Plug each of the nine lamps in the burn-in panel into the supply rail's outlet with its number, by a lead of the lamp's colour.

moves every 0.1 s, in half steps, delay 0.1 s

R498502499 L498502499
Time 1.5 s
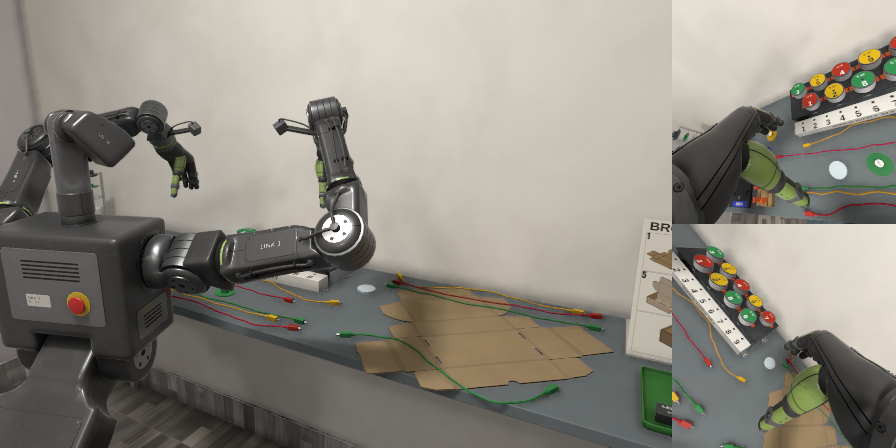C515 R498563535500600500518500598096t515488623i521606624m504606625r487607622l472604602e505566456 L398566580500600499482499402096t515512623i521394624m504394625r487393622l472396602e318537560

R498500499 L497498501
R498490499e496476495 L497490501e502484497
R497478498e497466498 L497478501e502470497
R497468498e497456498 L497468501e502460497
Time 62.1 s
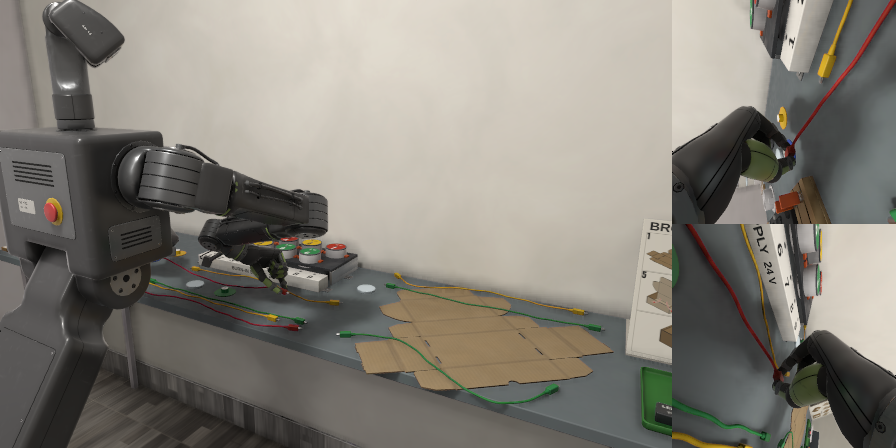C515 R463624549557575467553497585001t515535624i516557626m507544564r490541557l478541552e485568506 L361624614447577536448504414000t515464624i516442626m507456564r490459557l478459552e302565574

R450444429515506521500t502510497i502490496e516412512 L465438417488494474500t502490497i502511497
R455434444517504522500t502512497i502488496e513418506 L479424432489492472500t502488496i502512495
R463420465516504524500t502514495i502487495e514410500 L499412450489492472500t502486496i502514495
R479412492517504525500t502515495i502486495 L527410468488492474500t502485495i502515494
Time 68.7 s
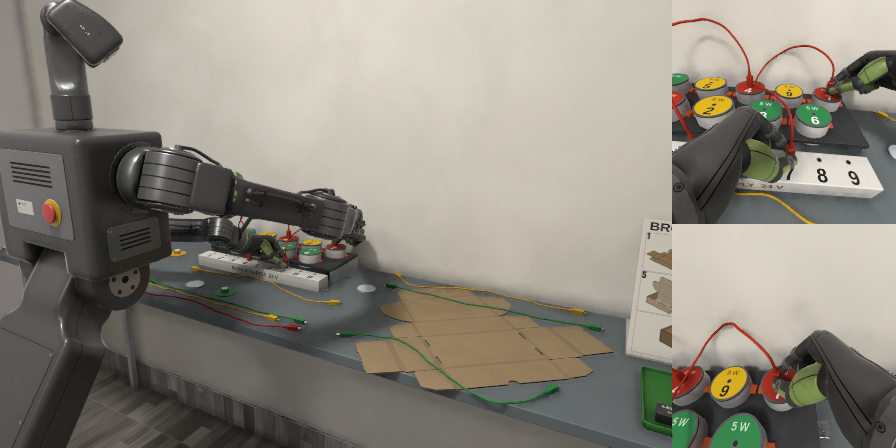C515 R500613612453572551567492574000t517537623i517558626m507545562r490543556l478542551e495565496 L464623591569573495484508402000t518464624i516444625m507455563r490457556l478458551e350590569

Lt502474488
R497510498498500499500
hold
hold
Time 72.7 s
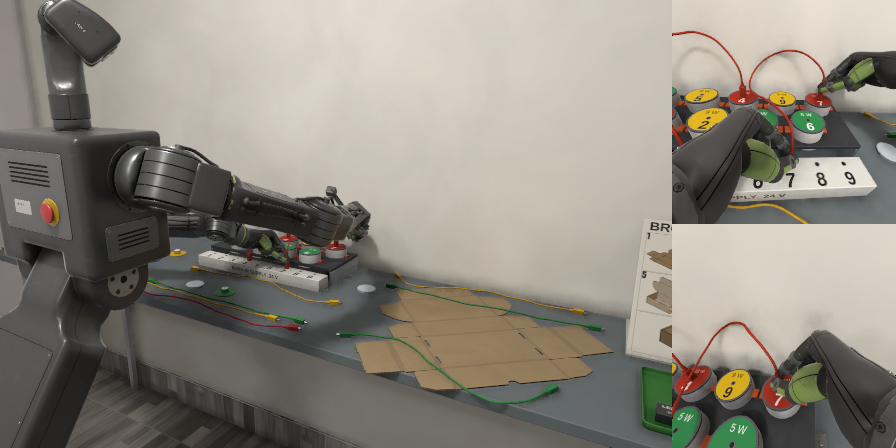C515 R500610613449571549557485581000t520537625i518552626m506545563r490542556l478541551e492569499 L464619592570571490472514405000t521464624i517448625m506455563r490459557l478459551e348588570

R503552499500492493500 L496556507506504506500t495494499i501506498m500500503r500499502l501500502e497502501
L496556507500500507500e499504497
Lt493493498i501508497m500501504r500501503l501501503
R503552499491500499500 L500544507t491492498i501511496
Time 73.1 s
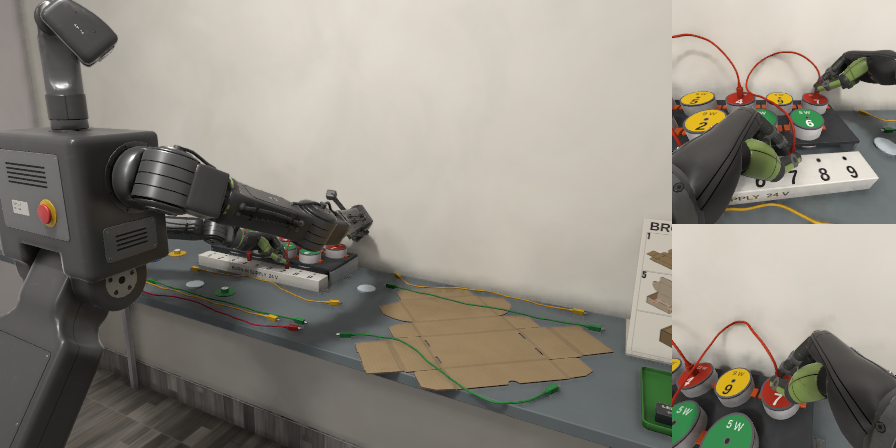C515 R500610613449570550553480582000t521538625i518553626m506545563r490542556l478541551e489572500 L463621592570571489468517407000t526464624i517444626m506456565r490458558l479459553e346588571

R502542501488506504500 L501534506493492507500
R500530500483512508500 L502522504485484509500t491490497i502513495m500500499
R497518501481516512500 L503510502482478510500t491489497i502514495r500500499l500500499
R497508501483518513500 L504500500483478508500t492488496i502515494m500499498r500500498
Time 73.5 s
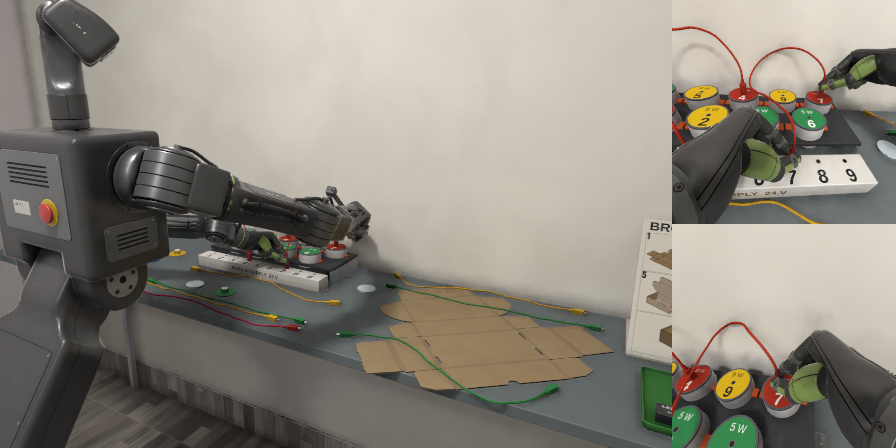C515 R500610613449571548559488580000t520538625i518553626m506545563r490542556l478541551e491569499 L463620592569571489474510404000t524464624i516445626m506456567r490458560l479459554e347588571

R498506499487512509500 L506500499487486506500t494486495i503516494m500499498l500500498
L503502499
Lt496484495i503518493m500500498r500499498l500499499
hold
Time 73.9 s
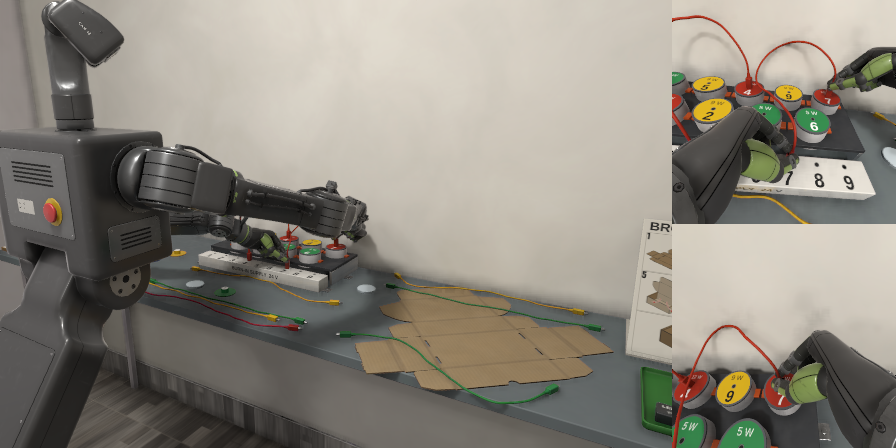C515 R500610613448571547565497576000t517537625i518553626m506545563r490542556l478541551e495564498 L464620592568573489482502402000t521464624i518445626m506455565r490458558l478459552e350588571

Rr500501500 Lt496484494i502519492l500499499
R498504499t499514495i501485494m500500501r500500501l500500501 Lt496488495i503514494m500500501r500500501l501500500
R498498499500500500500t498503498i499498498m500500506r500500504l501499505e507484500 L499502502t495497498i500503497m500501505r500502504l501502503
R498498499t498494500i498510500m500498508r500498508 L497502501498500499500t494505500i493492499m500501509r500503506l501502506
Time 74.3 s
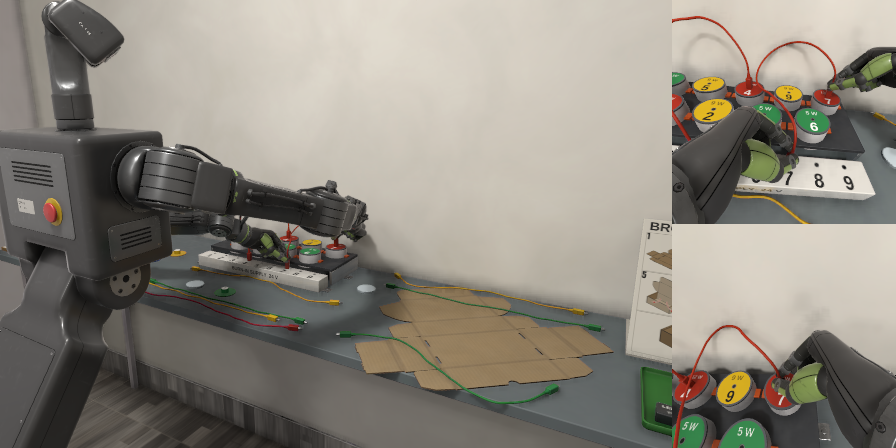C515 R500610613449572547565497576000t516537625i516553626m506545563r490542557l478541551e495564498 L464620592568573489482502402000t520464624i521447625m506456564r490458557l478459552e350588571

Rt499493500i499512500m500500507r500499505l501498507 Lt496506500i496489500m500501509r500502507l500501504
R503490492t499493500i499512499m500501504 L490498501502498501500t496506501i497489501m500500506l500500502
R507480488i499506500m500500502r500500502 L485488502t496506501i498493501r500499503l500500502
R507462481495498492500t500499500i500501500m500500502 L479470499503502502500t498502500i499498500r500500502e487476518
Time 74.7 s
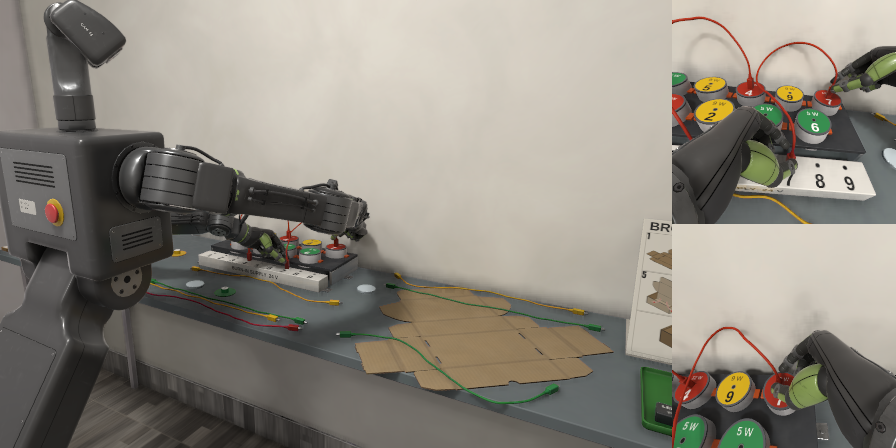C515 R501608613449572547565497576009t515530625i515564625m506544572r490541563l479539559e496562497 L463619592568573489482502402008t515470624i515436625m506457574r490460565l478460557e349588571

R506450475492496483500r500500502l500500501 L477458495505504508500i500501500r500500501e487464525
R502436471489494476500m500500502r500500502 L473442490506504513500t501499500l500500501e493456531
R497434467486492473500 L472430485509506520500t501499500e500446533
R493436465484490469500r500499501 L470432484511510524500
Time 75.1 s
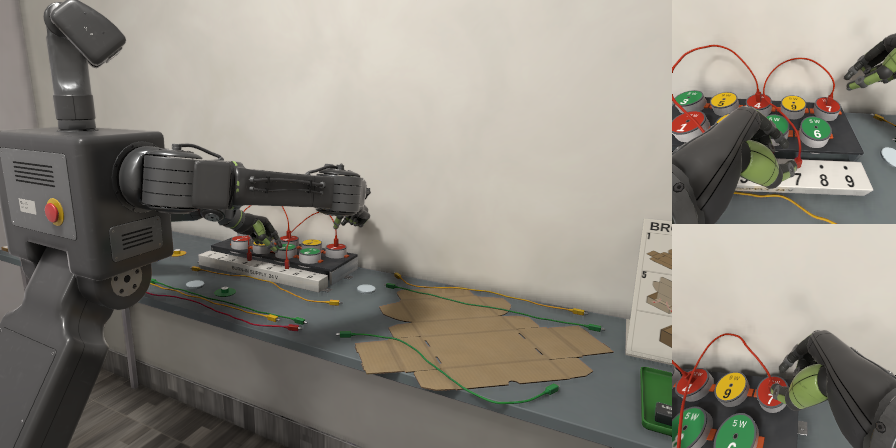C515 R503596607458581541562493578009t515530625i515564626m506544574r490541565l479539560e502552492 L458608591562578491480504402010t514471624i515436625m506457575r490460566l478460559e346582575

R493448462484490469500 L465442488510510525500
R491468459484490469500 L458460495510510525500l501501501
R490484456484492469500 L454474502510510525500
R487502449484492469500 L447490509510508525500
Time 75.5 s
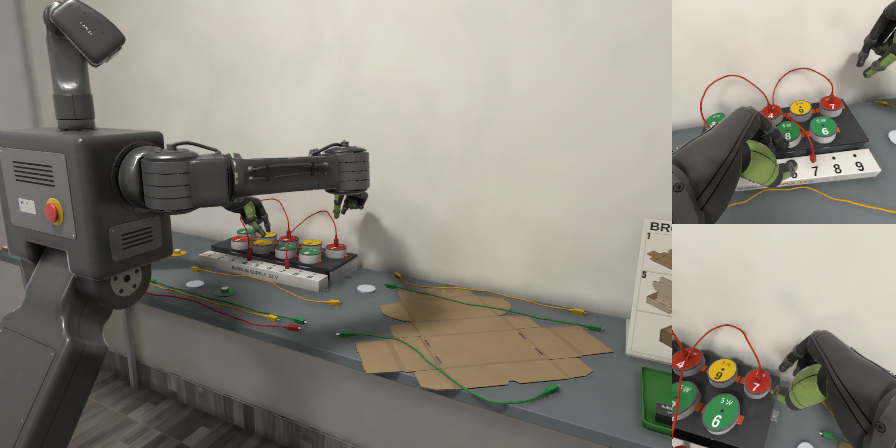C515 R503587598477593529554488583009t515530625i516564626m506544574r490540566l479539560e506540487 L449597589545589494471508405009t515471624i515436625m506457574r490460566l479461559e345572581

R486518444482490468500 L441502515510508525500e472464515
R485530441482490468500 L436516519510510525500e461466513
R483538440484490469500 L433524524511510524500
R484544438484490469500 L432528526511508524500
